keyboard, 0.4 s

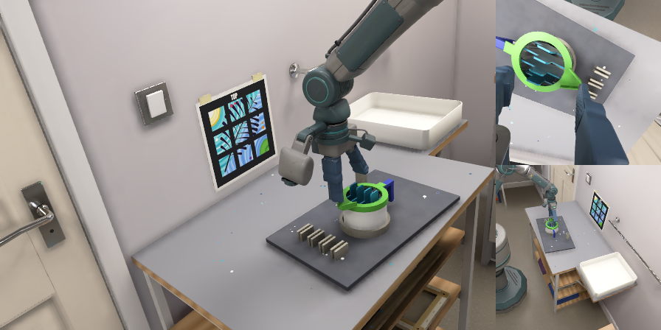R 115 489 795, 0 100 -1, -69 -1 -73, 90. Camera 619, -7 44 90, 99 17 0

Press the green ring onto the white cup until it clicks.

> d3 w1 k1 e1 j1
